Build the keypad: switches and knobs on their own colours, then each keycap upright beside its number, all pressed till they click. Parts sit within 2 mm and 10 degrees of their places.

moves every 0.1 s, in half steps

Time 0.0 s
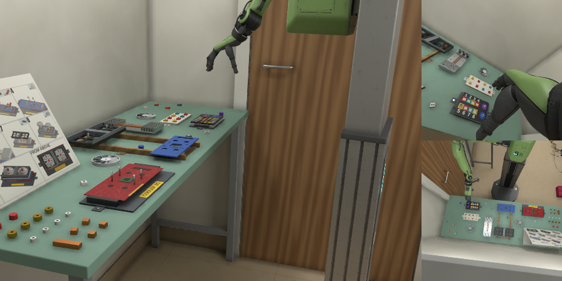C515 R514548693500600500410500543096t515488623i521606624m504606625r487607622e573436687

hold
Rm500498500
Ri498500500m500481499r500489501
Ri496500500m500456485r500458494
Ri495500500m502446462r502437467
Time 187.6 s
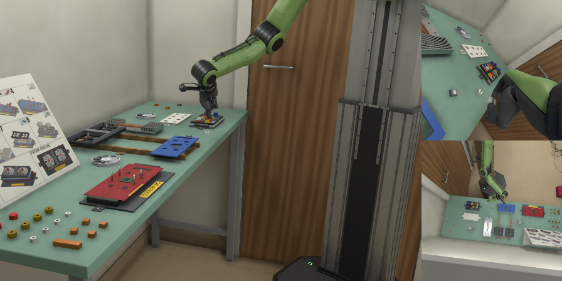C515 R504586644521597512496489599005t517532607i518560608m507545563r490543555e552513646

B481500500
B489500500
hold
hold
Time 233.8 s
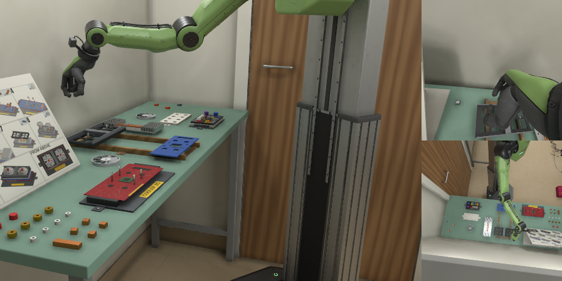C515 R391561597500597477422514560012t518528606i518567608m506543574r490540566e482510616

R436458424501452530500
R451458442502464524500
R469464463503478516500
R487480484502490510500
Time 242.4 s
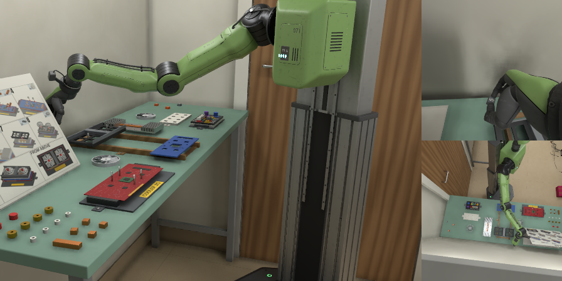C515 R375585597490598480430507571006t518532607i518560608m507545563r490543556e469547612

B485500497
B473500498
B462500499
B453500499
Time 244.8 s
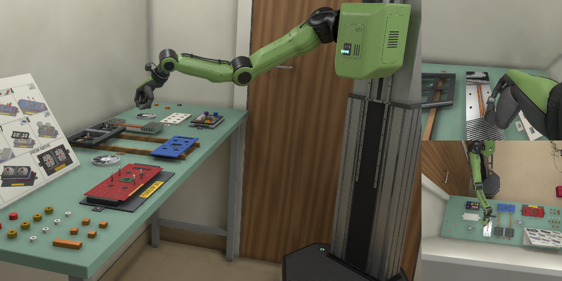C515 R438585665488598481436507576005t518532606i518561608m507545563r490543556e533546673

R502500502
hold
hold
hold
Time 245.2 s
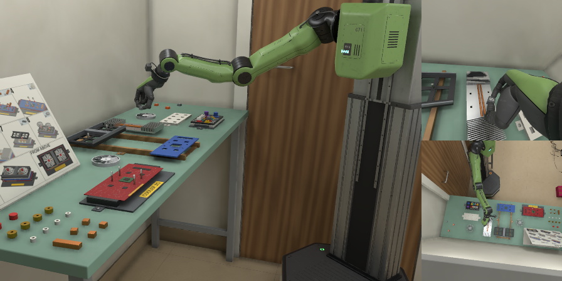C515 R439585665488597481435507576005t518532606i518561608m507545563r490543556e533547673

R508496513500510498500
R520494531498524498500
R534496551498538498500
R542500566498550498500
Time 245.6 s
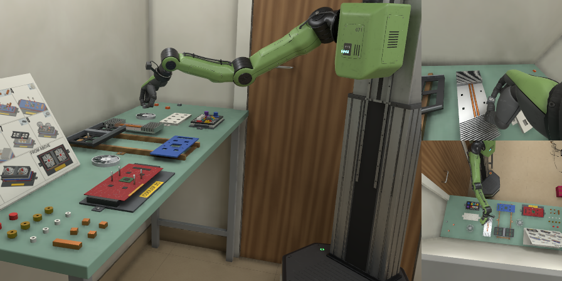C515 R442584671486597482449508586005t518532606i518561608m507545563r490543556e534548677

R548504575500556500500
R550506576502558502500
R552510576503558506500
R552514574505558507500
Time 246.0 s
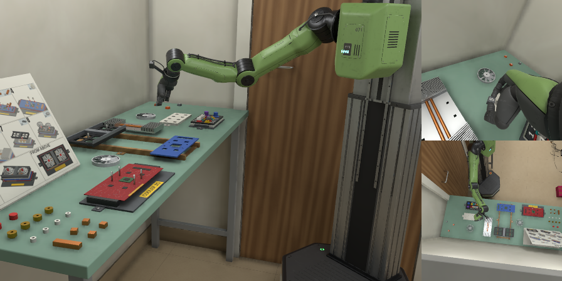C515 R453586687477597491490507599005t518532606i518561608m507545563r490543556e538550686

R552518574507558507500
R550526572507558507500
R547536569507556507500
R544546561507552505500
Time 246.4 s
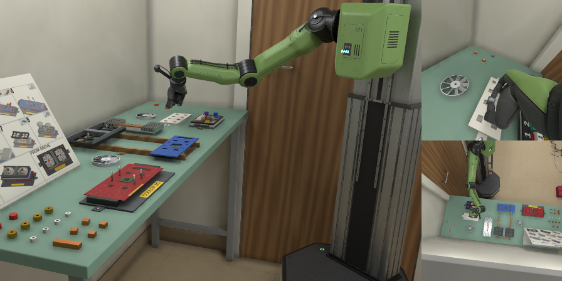C515 R462590702472596505527503596005t518532606i518561608m507545563r490543556e541551692

R530548543502538502500
R514544522500522498500
R505526507498510498500
hold
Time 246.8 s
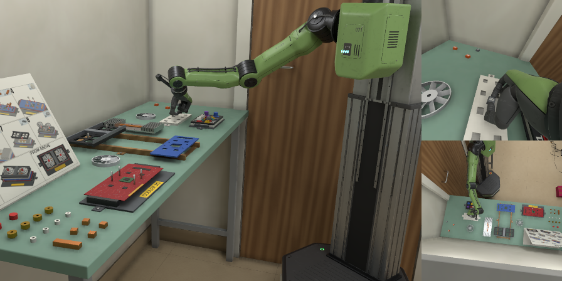C515 R467601710474596513551502586005t518532606i518561608m507545563r490543556e540551690

hold
R502498500
R502500500
R500506500
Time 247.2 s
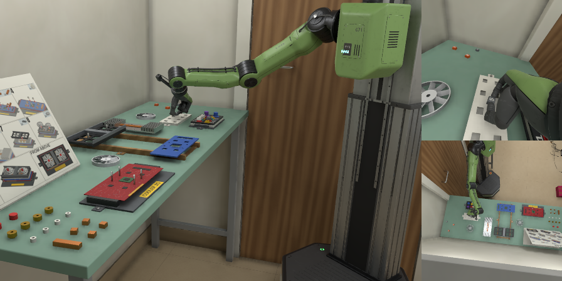C515 R467601710474596513551502586005t518532606i518561608m507545563r490543556e540551690

R500512502
R502512500
R502510500
hold
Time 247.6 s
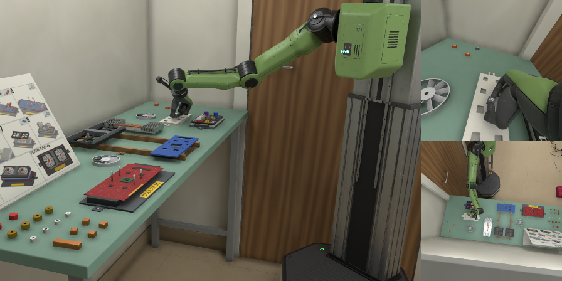C515 R468603710473596513551502586005t518532606i518561608m507545563r490543556e541552690

R500502500
R500502500
Rt499504498i501494498
Rt500501499i500498499
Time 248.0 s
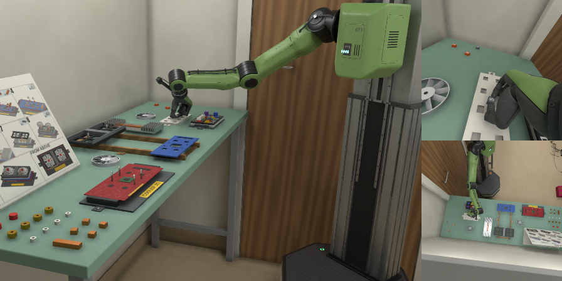C515 R468604710473596513551502586005t518532606i518561609m507545563r490543556e541552690

Rt500499500i500501500
Rt500497500i500502500
Rt500496501i500504500
Rt500495500i499506500m500500501r500500501
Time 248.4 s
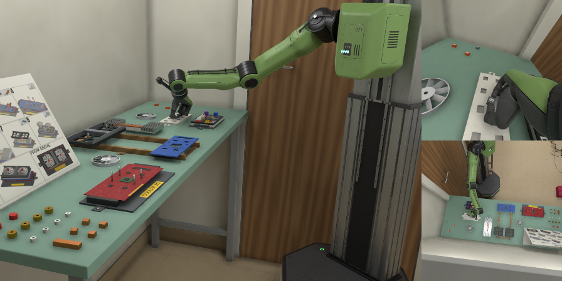C515 R468604710473596513551502586009t518530607i518563609m507545563r490543556e541552690

Rt500498500m500499505r500498505
Ri499502499m500500506r500499505
R500496500500498500500m500500506r500499505
R498478500503496504500t499500500m500500505r500499505
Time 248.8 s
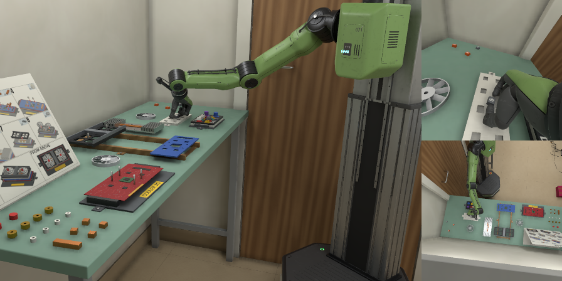C515 R468603710473596513550502587013t518527607i517567608m507545569r490541561e541552690

R498458502507494507500m500499505r500499505
R500442502510492508500
R502436500510490508500
R504440497510490508500
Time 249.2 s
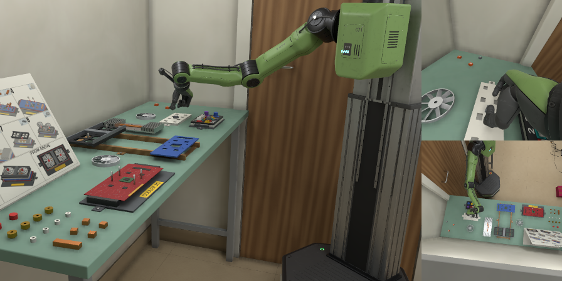C515 R467594711468593517546500589013t517527607i517567608m507544574r490540566e543552696

R505452495507492507500
R504472497505496503500
hold
hold
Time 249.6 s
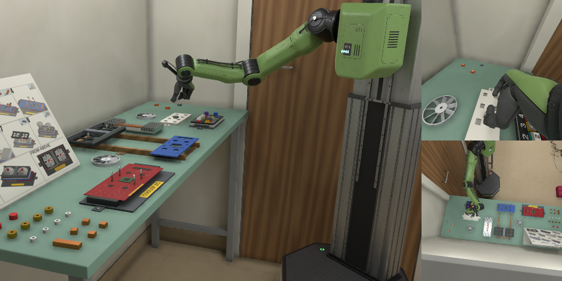C515 R468585710463591520541497591013t517527606i517567608m507544574r490540566e544551699

hold
R498496476498492502500
R495492448494482503500
R491496416488474500500
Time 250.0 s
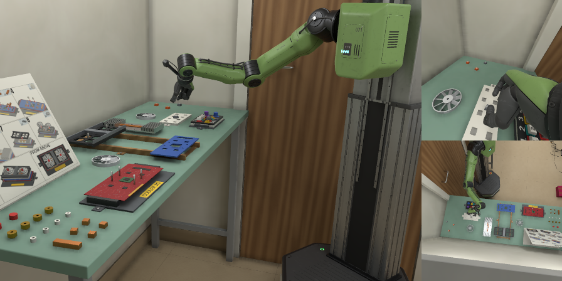C515 R467584703461591514533500594013t517527606i517567608m507544574r490540566e545552698

R487502395483472495500
R487510405482480491500
R490514431484488491500
R493512463491494494500
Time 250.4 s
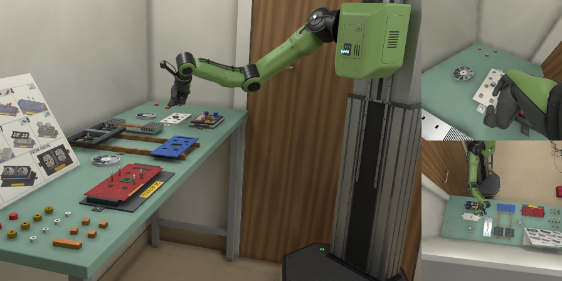C515 R464587684466594497521510597013t517527606i517567608m507544574r490540566e543555688

hold
hold
hold
B500500499
B500500491
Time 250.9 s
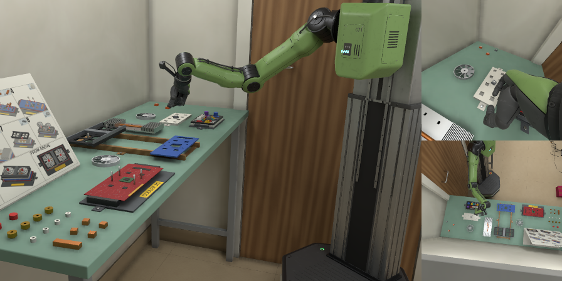C515 R464587684466594497520511597013t517527606i517567608m507544574r490540566e543555687

B500500475
B500500458
R501500504 B500500445
R501500504 B500500437
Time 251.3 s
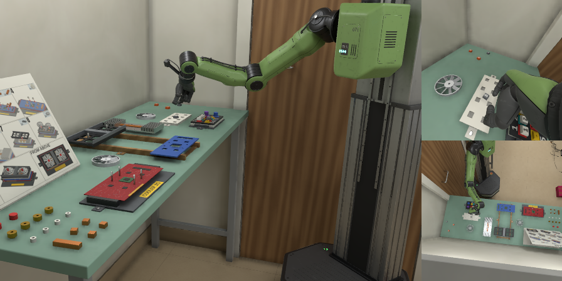C515 R469587699466594500529511595013t517527606i517567608m507544574r490540566e548555698

B500500434
R500498500500500500500 B500500437
B500500444
B500500456
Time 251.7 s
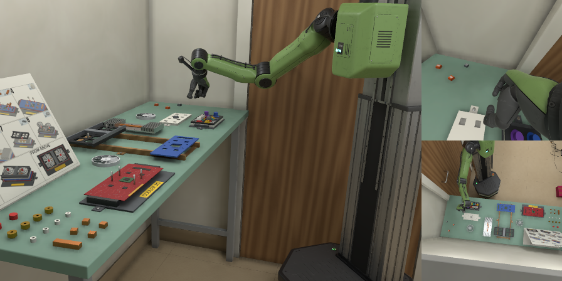C515 R486587736467594507549510587013t517527606i517567608m507544574r490540566e561555715

R502500498 B500500472
B500500489
R499500496
hold
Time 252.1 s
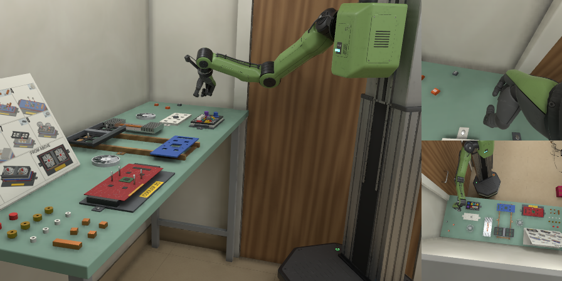C515 R491587744467594509553511584013t517527606i517567608m507544574r490540566e565555719

hold
hold
hold
R493500493500486500500
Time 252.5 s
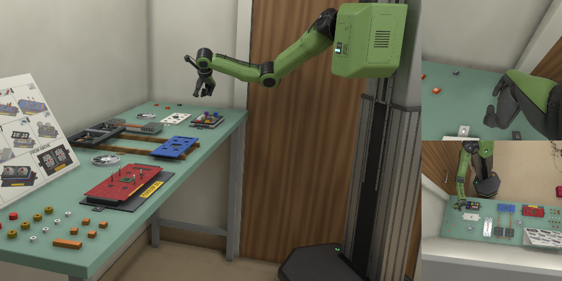C515 R491587743467594509553511584013t517527606i517567608m507544574r490540566e565555719

R483502485502470498500
R475504476501456492500
R468508469500446490500
R465510464502440487500
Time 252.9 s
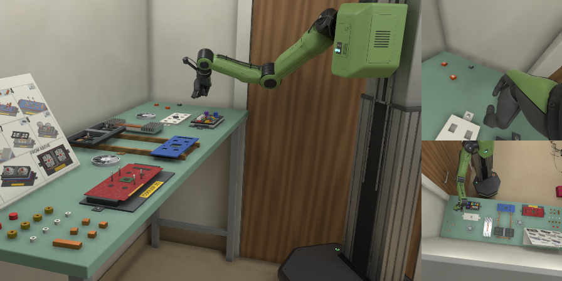C515 R487588739470595501531509595013t517527606i517567608m507544574r490540566e566557718

R467514461504438487500
R468516459506438489500
R470518459508438488500
R472518458510438490500
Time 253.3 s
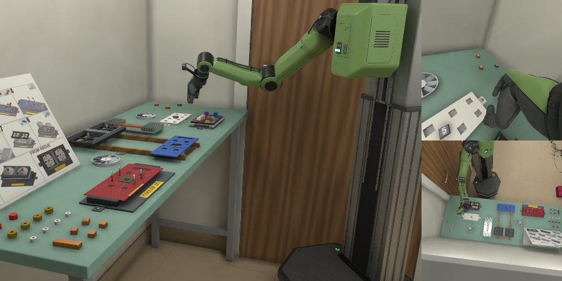C515 R479591730482598493479503598013t517527606i517567608m507544574r490540566e566559715

R472518458513438492500
R474518458515440491500
R476520456517440493500
R476518456517442495500
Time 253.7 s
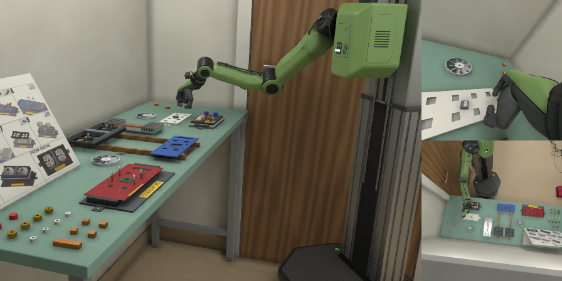C515 R474596721491600498438496578013t517527606i517567608m507544574r490540566e567562712

R478518457518446497500
R481514465516456497500
R488510476512468500500
R494504487506484501500
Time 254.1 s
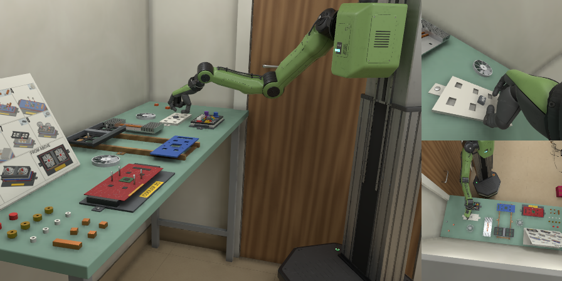C515 R470598714493599508415490552013t517527606i517567608m507544574r490540566e567564708

hold
R500498498500500500500
hold
R498500498
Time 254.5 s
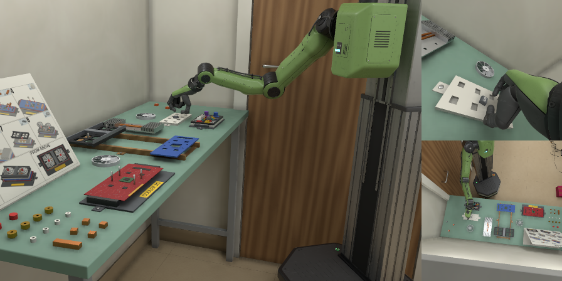C515 R470599713493599508414489550013t517527606i517567608m507544574r490540566e567565708

R490506492500496500500
R483512487500492500500
R488518488498494500500
R495522495
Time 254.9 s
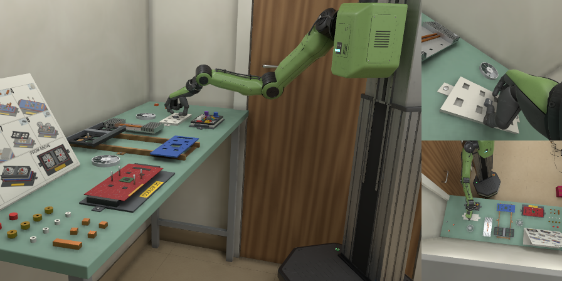C515 R467600711492599508412490547013t517527606i517567608m507544574r490540566e566565706

R498516500
hold
hold
Rt500504500i500496500
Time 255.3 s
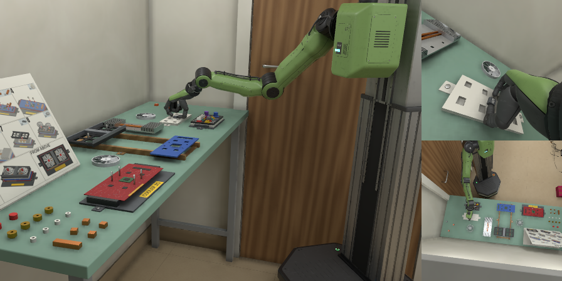C515 R467603711492599507412490547013t517527606i517567608m507544574r490540566e566565705

Rt500505500i500495500
Ri500495500
Ri500495500
Rt500501500i500495500
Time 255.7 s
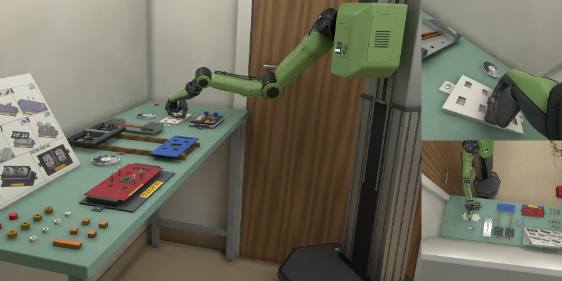C515 R467603711492599507412490547005t517532607i518561608m507544574r490540566e566565705

Ri500497500
Rt501500499i501498499
Rt501503497i501497497m500500498r500500498
Rt501505497i501495497m500500497r500500497
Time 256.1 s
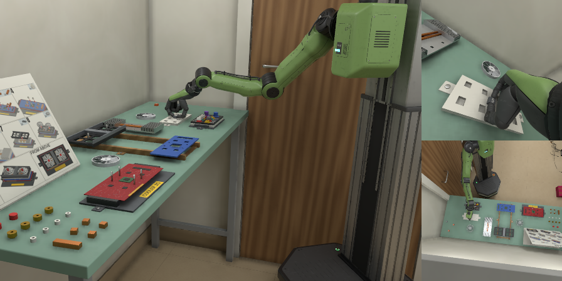C515 R467603711492599507412490547005t518532606i518560608m507544573r490540565e566565705

Rm500500497r500500497
Rt500506498i501493497m500500497r500500497
R502496500m500500497r500500497
R500486500m500500497r500500497
